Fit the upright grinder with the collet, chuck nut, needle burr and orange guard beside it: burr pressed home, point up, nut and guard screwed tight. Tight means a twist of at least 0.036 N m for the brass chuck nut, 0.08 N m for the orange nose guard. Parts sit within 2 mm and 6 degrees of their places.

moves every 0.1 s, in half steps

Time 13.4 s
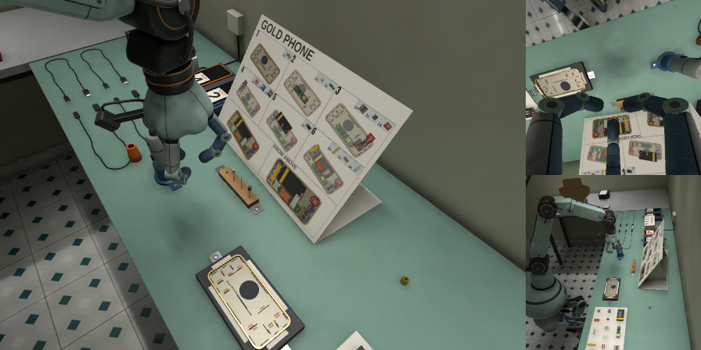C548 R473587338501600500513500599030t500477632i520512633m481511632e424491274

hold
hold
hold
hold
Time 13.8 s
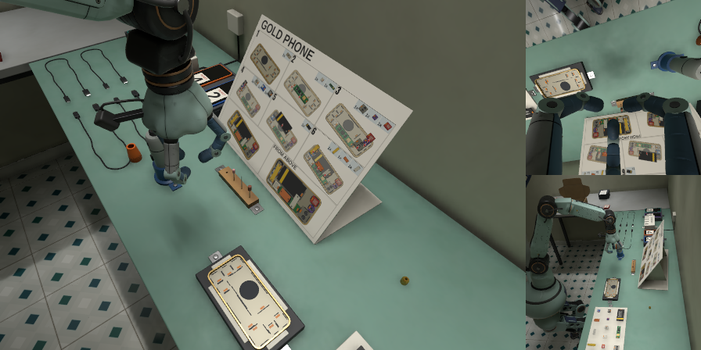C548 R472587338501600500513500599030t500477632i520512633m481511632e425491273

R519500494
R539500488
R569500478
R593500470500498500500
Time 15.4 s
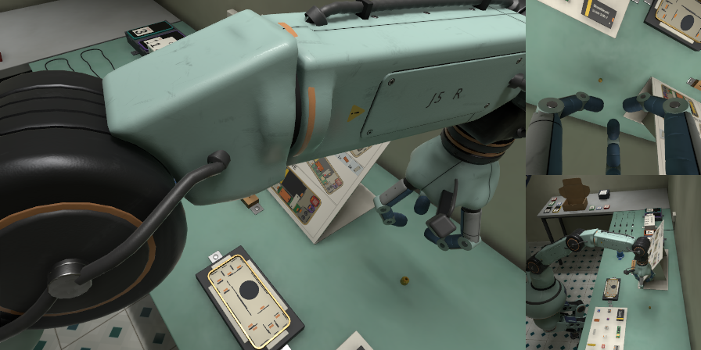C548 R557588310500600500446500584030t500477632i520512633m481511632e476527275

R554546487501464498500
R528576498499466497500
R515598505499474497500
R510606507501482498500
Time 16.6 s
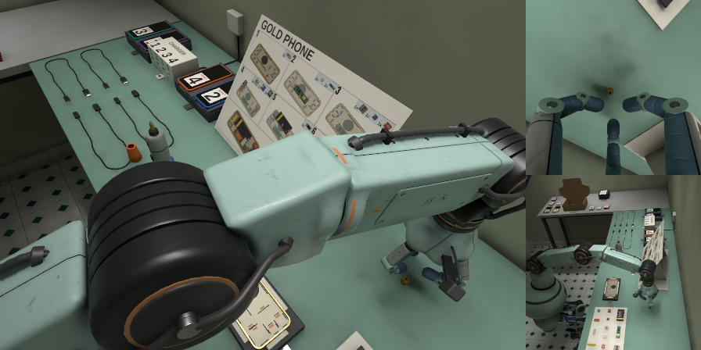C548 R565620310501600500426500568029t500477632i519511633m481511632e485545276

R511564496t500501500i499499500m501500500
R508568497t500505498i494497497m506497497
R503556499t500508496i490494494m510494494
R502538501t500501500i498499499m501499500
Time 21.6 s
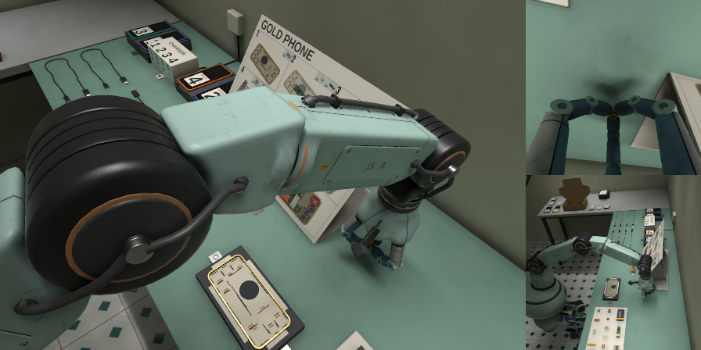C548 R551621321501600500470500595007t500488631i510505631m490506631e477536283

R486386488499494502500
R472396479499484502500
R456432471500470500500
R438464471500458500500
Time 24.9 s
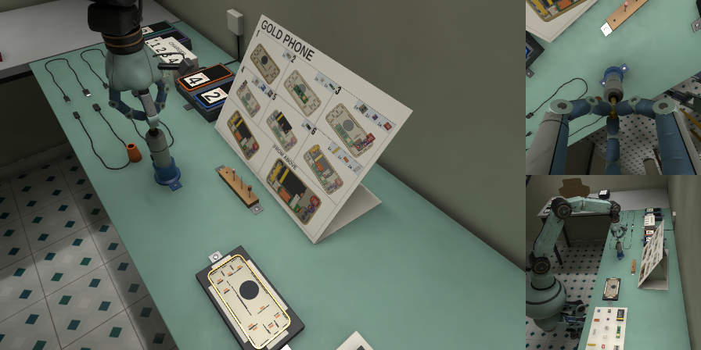C548 R446593373499600501450501413007t500488631i510505631m489505631e422503293

R499510497
R498510499
R499510502
R502510501
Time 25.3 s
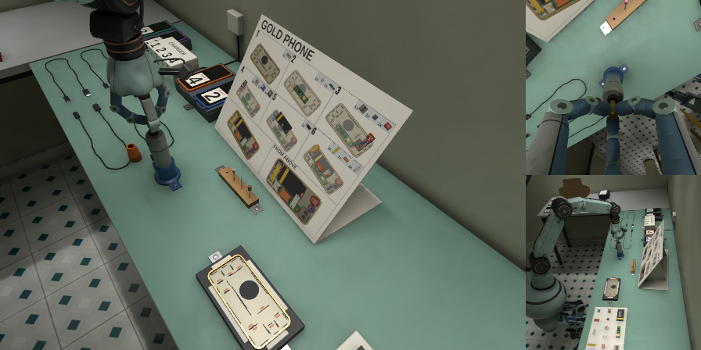C548 R446595373499600501450500413007t500488631i510505631m489505631e422503294

R500510500
R500508500
R500506500
hold
hold
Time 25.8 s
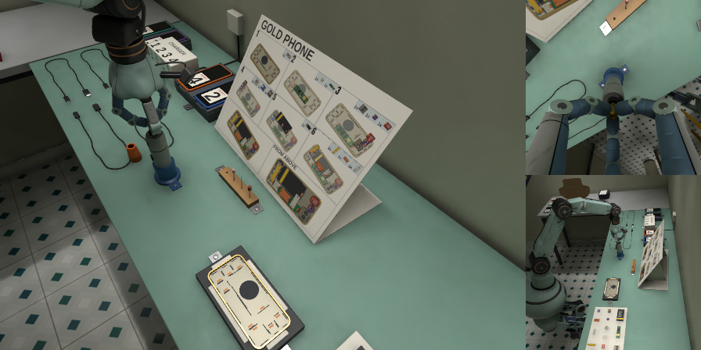C548 R446596373500600501450501413007t500488631i510505631m489505631e423503294

R498502499498502499500
R498502499500506500500
R498502499500530500500
R498502499500570500500
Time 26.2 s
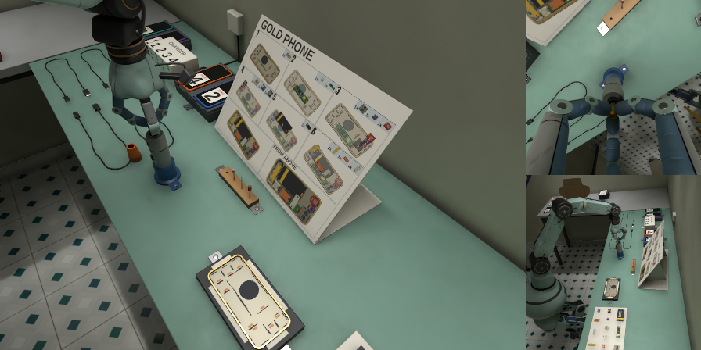C548 R446596373500600501442501419007t500488631i510505631m490505631e422503294

R498502499500596500500
R498502499500606500500
R498502499500606500500
R500502500500606500500
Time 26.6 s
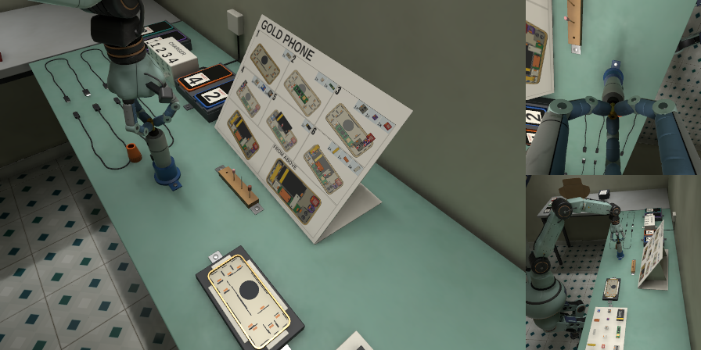C548 R446596373500600501402501480007t500488631i510505631m489505631e422503294

R500502500500608500500
R500502500500606500500
R500502500499606502500
R500502500499608502500
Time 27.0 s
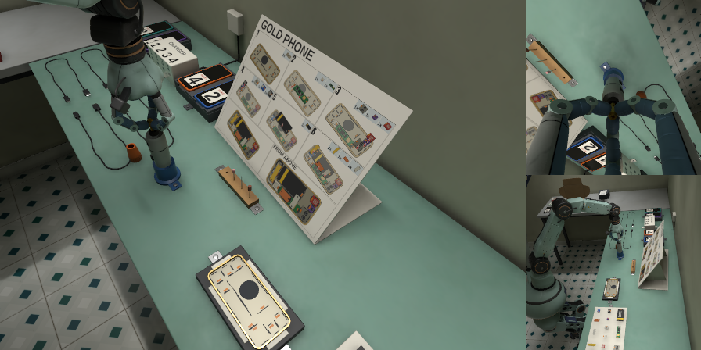C548 R446597373500600501418500557007t500488631i510505631m489505631e422503294

R500502500498606499500
R500502500498606499500
R500502500500606500500
R500502500500606500500i494496496m508496495
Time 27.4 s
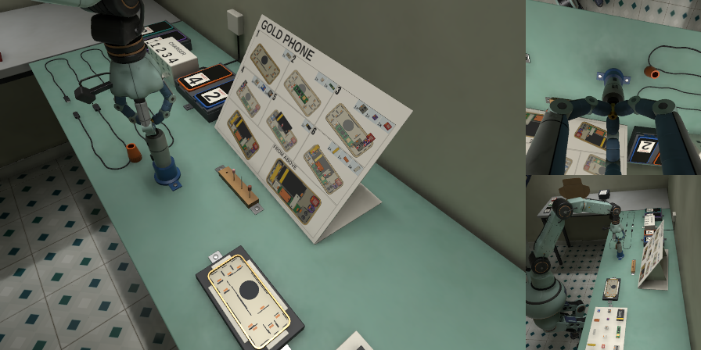C548 R446597373501600500482500598007t500488631i510505631m489505631e422504295

R500502500500608500500
R500502500500608500500
R500502500500606500500
R500504500500606500500
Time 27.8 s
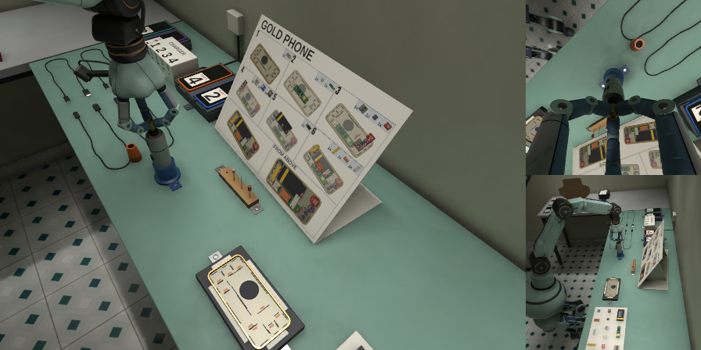C548 R446597373500600500558500581007t500488631i510505631m490506631e422504295

R500502500498606499500
R500502500498606499500
R500502500500606500500
R500502500501608498500
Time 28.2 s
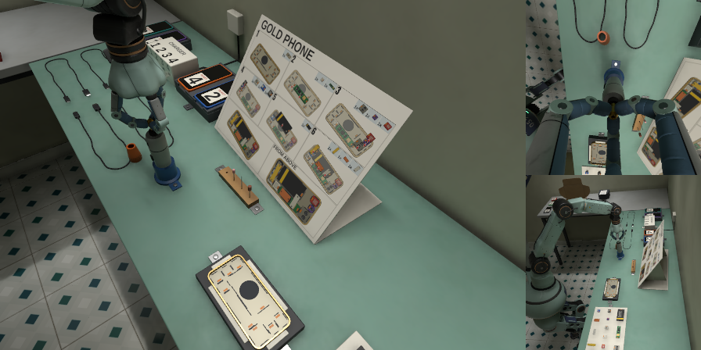C548 R446597373500600499599500515007t500488631i510505631m490506631e423504295

R500502500500606500500
R498502499500606500500
R498502499500608500500
R500502500500606500500
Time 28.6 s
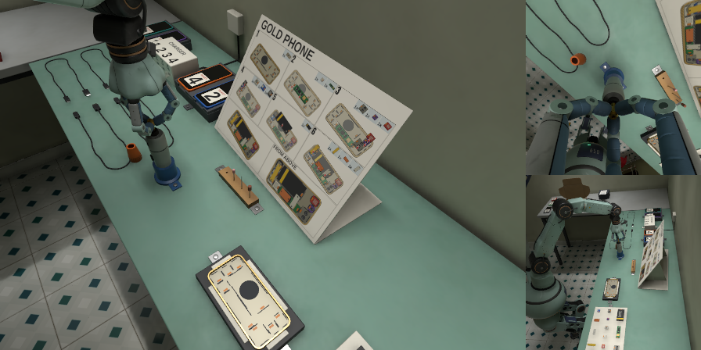C548 R446597373499600500580501440007t500488631i511505632m490506631e423504295

R500502500498606499500
R500502500498606499500
R498502499500606500500
R498502499501596498500
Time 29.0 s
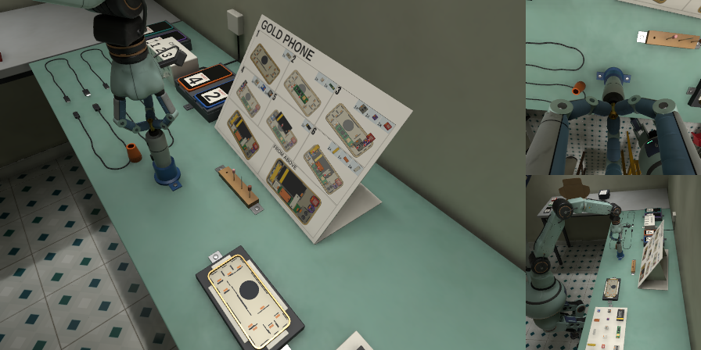C548 R446597373499600500513500401007t500488631i511505632m490506631e423504295

R500502500500558500500i492497496m506495496
R500502500500520500500
hold
hold
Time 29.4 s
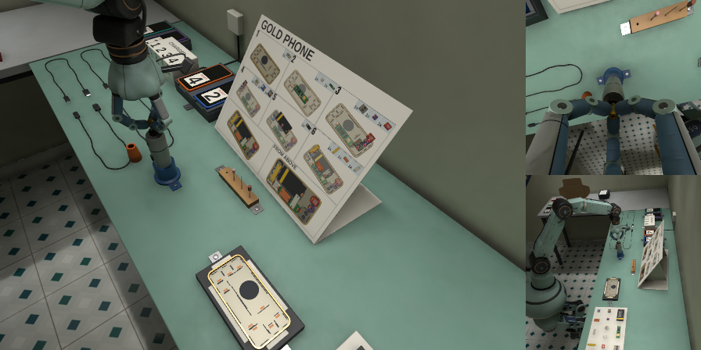C548 R446597373499600501486500401008t500487631i511505632m490506631e423504295

Rt500504498i495498497m504497497
Rt500501499i498499499m501499499
Rt500499500i501501500m499501500
Rt500498500i502501500m499501500
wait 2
R500498500500498500500
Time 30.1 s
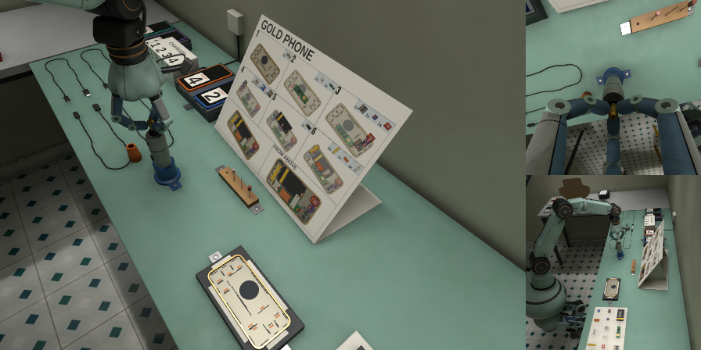C548 R446597373499600500487500401012t500486631i513506632m489507631e423504295

R500488500500492500500
R500478500500482500500
R503468499500464500500
R508464497500446500500m499500500
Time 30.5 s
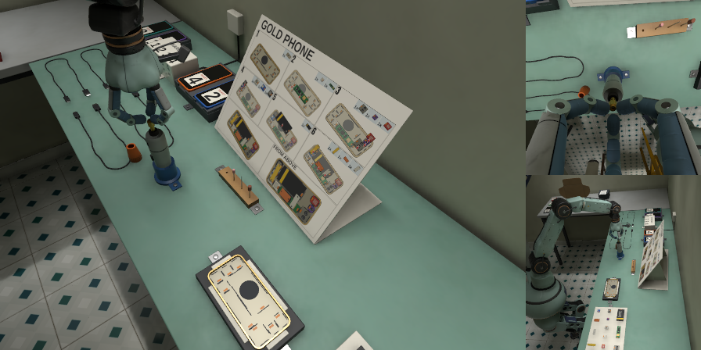C548 R446592372499600500507500400012t500486631i513506632m489507631e422503293

R521472495500428500500t500500501i500501501m498501501
R533482492500414500500t500499501
R548492488500402500500
R560498483500398500500i501501500
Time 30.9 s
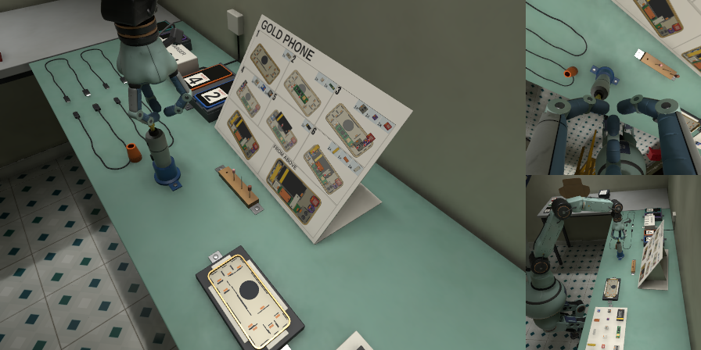C548 R455588370499600500567500426014t500485632i513507633m487507632e424502292

R570500481500394500500
R572500480500392500500
R574500481500392500500
R572502480500394500500
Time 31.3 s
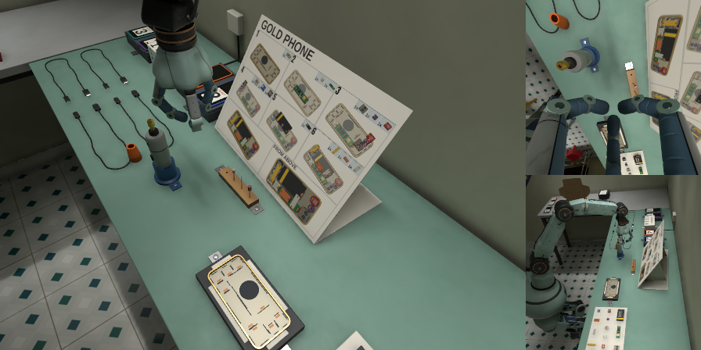C548 R471588366500600500600500497015t500485632i514508633m487508632e430504292

R572504480500394500500
R570508481500394500500
R564520483500392500500
R552534486500394500500
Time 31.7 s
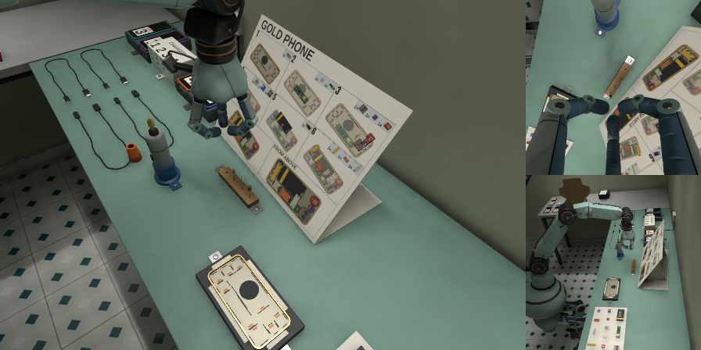C548 R485591362500600499572500569015t500485632i514508633m487508632e437507292

R538548490500396500500
R526560493500400500500
R513568497501412498500
R504572500501426498500
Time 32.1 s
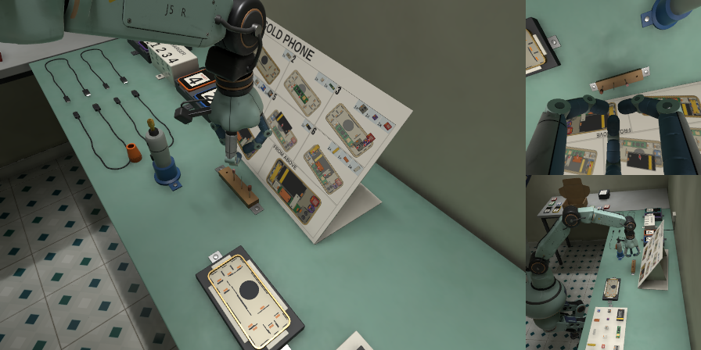C548 R490605361501600500511500599015t500485632i514508633m487508632e441511295

R500562500500446500500
R498552499500464500500
R498538499500480500500
R500526500500492500500
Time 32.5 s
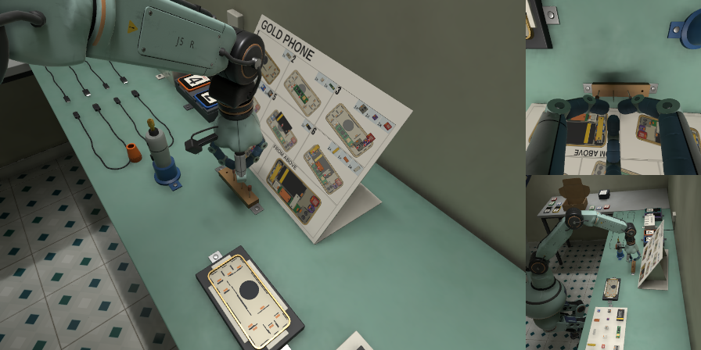C548 R490615360501600500487501599015t500485632i514508633m487508632e443515297

R500512500
hold
hold
R500502500
R500520500
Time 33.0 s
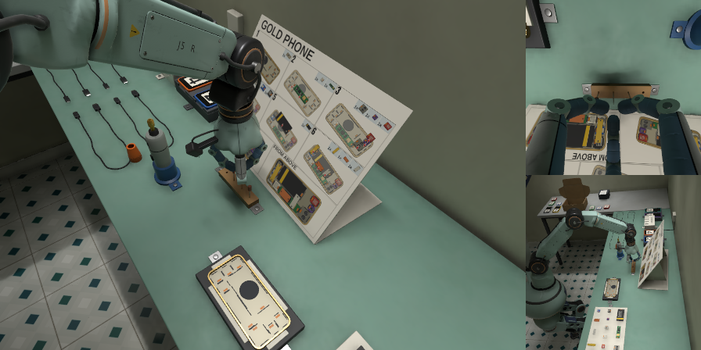C548 R490616361501600500487500599015t500485632i514508633m487508632e443516298

R500538500
R502546501
R502540501
R500524500
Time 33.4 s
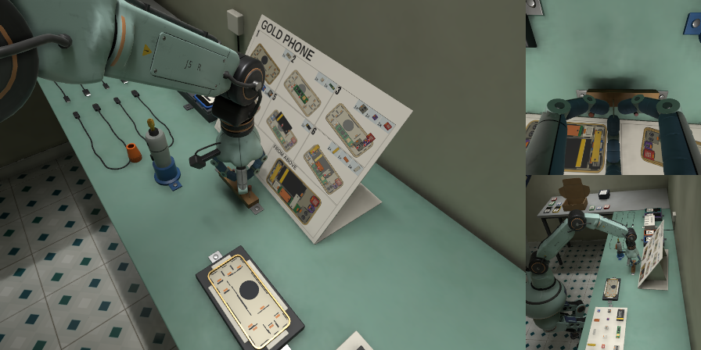C548 R490625361501600500487500599015t500485632i514508633m487508632e445519300

hold
hold
R500500500
Rt500505500i496498500m504498500
hold
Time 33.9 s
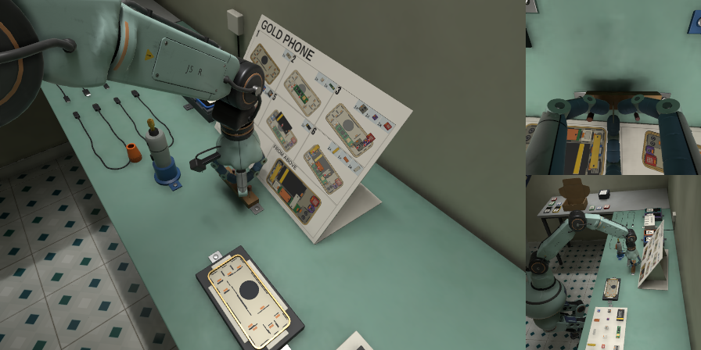C548 R490626361501600500487500599013t500486632i513507633m488507632e445520300

Rt500505500i496498500m504498500
Rt500504500i495497500m504497500
Rt500504500m504497500
Rt500505500i495497500m504497500
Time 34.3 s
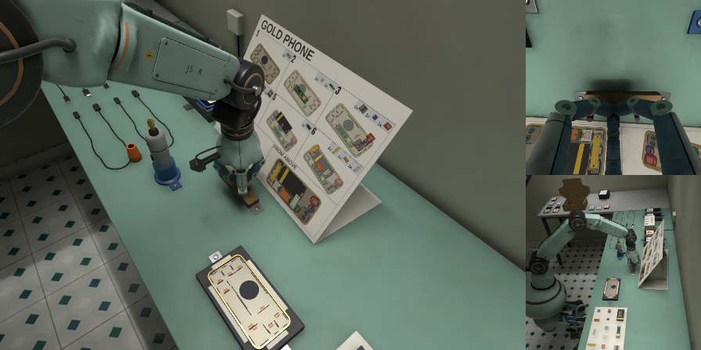C548 R490626361501600500487500599001t500492633i508504633m492504633e445520300

Rt500500499i499499499m501500499
Rt500507494i490494491m510494491
Rt500513488i482489481m519490481
Rt500517485i477487474m523487475
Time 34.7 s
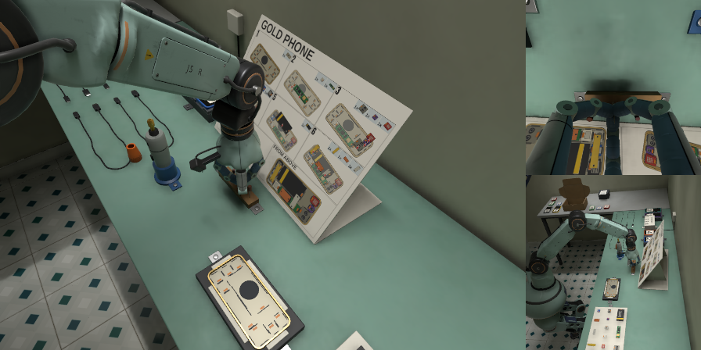C548 R490626361501600500487500599000t500494631i507502632m494503632e445520300

Ri477488475
R500498500
R500492500
R500486500
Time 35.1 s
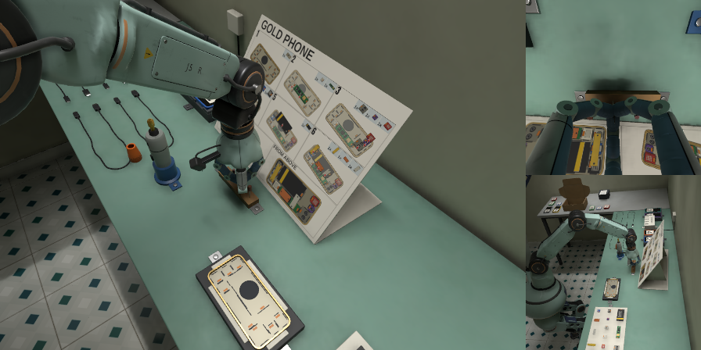C548 R490625361501600500487500599000t500494631i507502632m494503632e445519300

R500480500
R500474500
R500460500
R500444500
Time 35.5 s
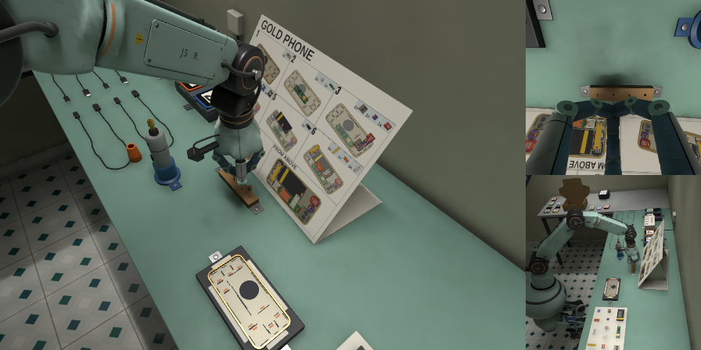C548 R490617361501600500487500599000t500494631i507502632m494503632e444517299

R500430500
R500422500500498500500
R500416500500488500500
R499414502500472500500
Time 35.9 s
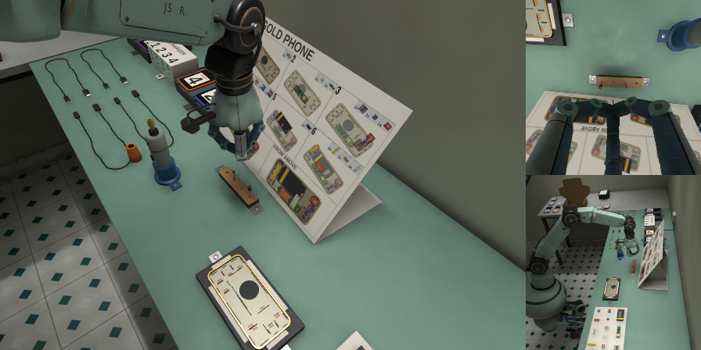C548 R490600361501600500480500598000t500494631i507502632m494503632e441511294

R492418503499448502500
R482424504499424502500
R466436510500404500500
R451454513500394500500
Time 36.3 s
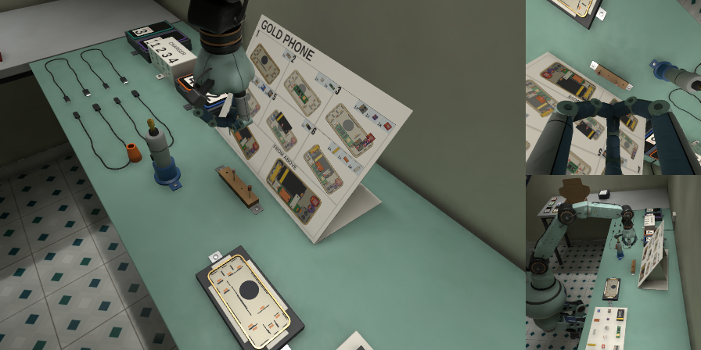C548 R485585362501600501428500570000t500494631i507502632m494503632e437506291

R435470519500388500500
R425486521500388500500
R418494522500386500500
R418498522499388502500
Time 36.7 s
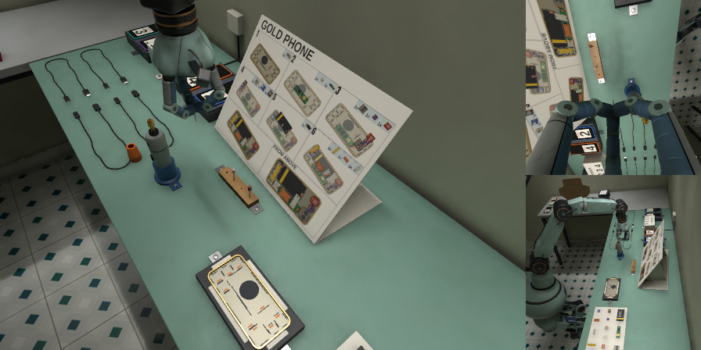C548 R468582367501600501400501493000t500494631i507502632m494503632e430503290

R420500522499390502500
R420502522501388503500
R426500519502400501500
R436500517500414500500
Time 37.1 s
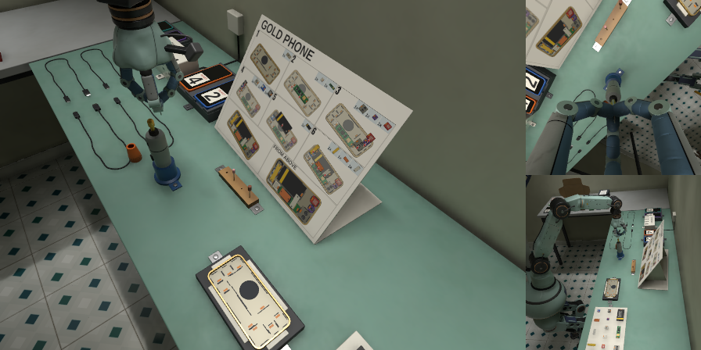C548 R451582371500600501434501425000t500494631i507502632m494503632e424501291

R454504513500438500500
R471508508501462503500
R487504503501484503500
hold
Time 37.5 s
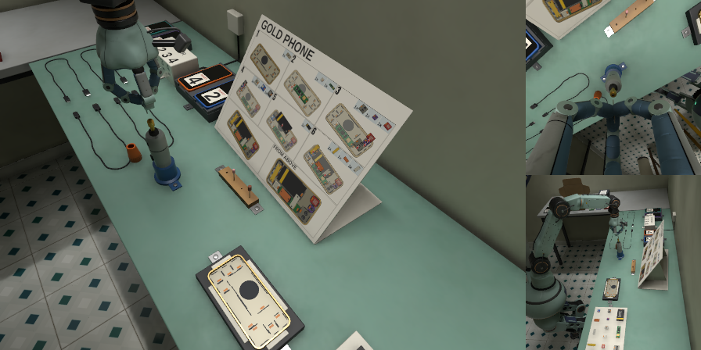C548 R446583373499600501455500411000t500494631i507502632m494503632e422501291

R500500500500500500500
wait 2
R500504500
R500508500
R500512500
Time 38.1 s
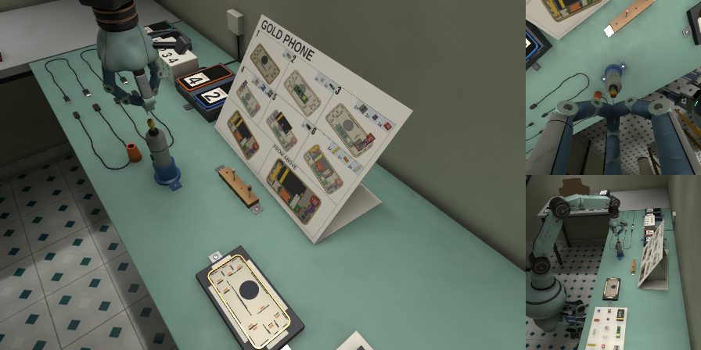C548 R446584373499600501455500411000t500494631i507502632m494503632e422501291

R500510500
R500510500
R500510500
R500510500
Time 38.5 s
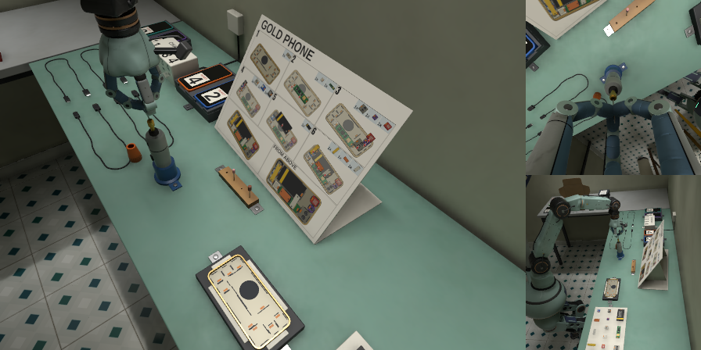C548 R446586373499600500455500411000t500494631i507502632m494503632e422502292

R500510500
R500510500
R500510500
R500510500
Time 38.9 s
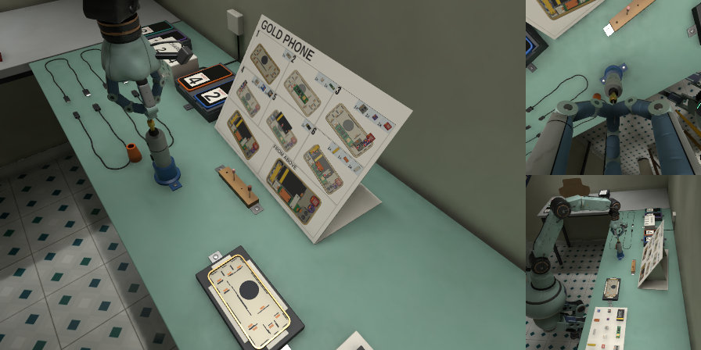C548 R446588373499600501455500411000t500494631i507502632m494503632e422502292

R500510500
R500510500
R500510500
R500512500
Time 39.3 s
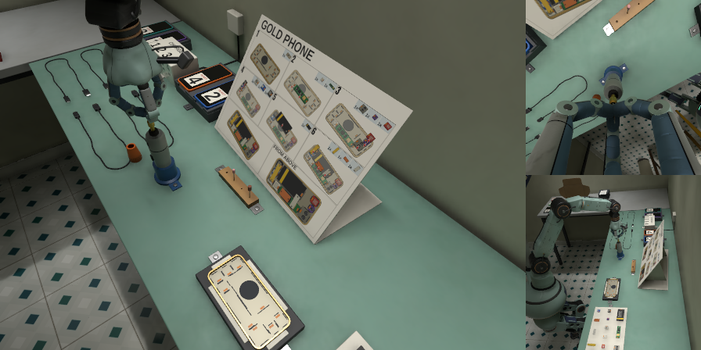C548 R446590373499600501455500411000t500494631i507502632m494503632e422502293

R500512500
R500496500
hold
hold
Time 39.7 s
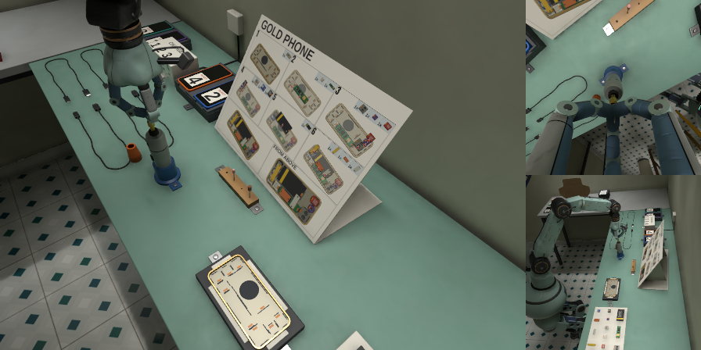C548 R446590373499600500455500411000t500494631i507502632m494503632e422502293

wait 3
R500500500
R500504500
R500510500m522487477
R500512500
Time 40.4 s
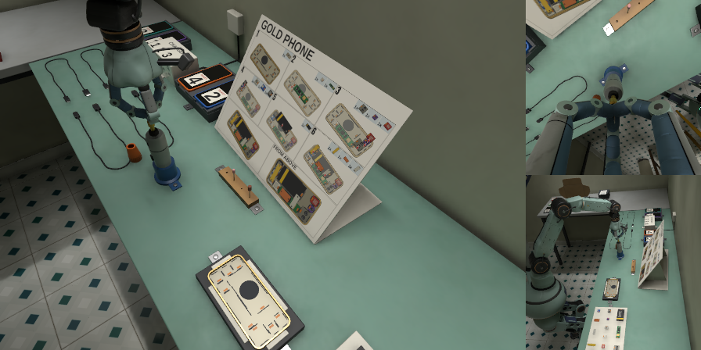C548 R446591373499600501455500411000t500494631i507502632m494503632e422502293

R498512499
hold
hold
R500500500
hold
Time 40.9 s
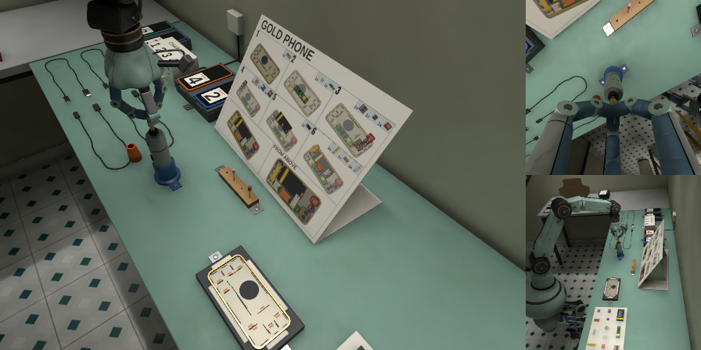C548 R446592373499600501455500411000t500494631i507502632m494503632e422503293

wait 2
Rt500511491i483491485m515491486
Rt500503498i495498497m504498497
Rt500498500i501501500m499501500
Rt500495500i504503500m496503500
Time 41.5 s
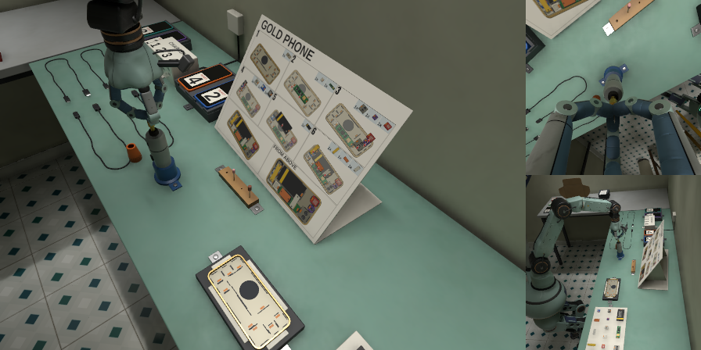C548 R446592373499600501455500411000t500493631i508503632m493504632e422503293

Rt500492500i506504500m493505500
Rt500490500i508506500m492506500
Rt500493501i505504501m494504501
Rt500497501m497502501
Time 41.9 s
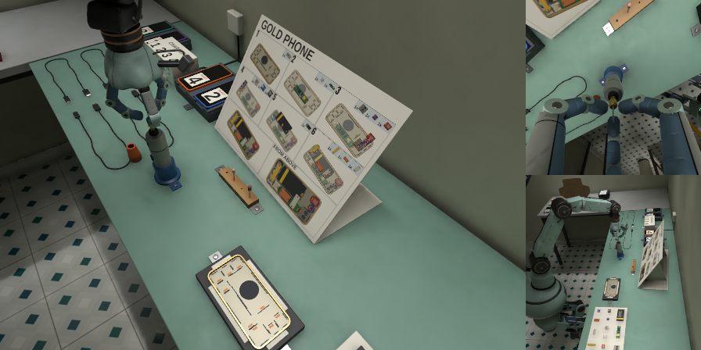C548 R446592373499600501455500411018t500483632i515508632m485509632e422503293

R500504500t500500501m500500501
R500514500500502500500
R500522500500504500500
R499522502
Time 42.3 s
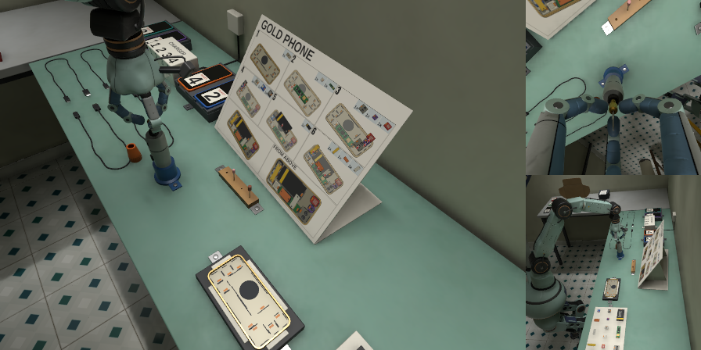C548 R446595373499600500453500412018t500483633i515508633m486509633e422503294

R500516500
R500508500
hold
hold
